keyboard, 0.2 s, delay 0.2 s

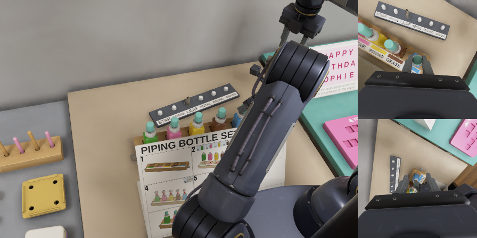R 377 630 803, 0 100 0, 73 0 -68, 47. L 262 812 714, -34 86 38, 75 0 66, 24. Base. Camera 951, 4 78 63, 100 -5 0

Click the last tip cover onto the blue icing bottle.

L> a1 x24
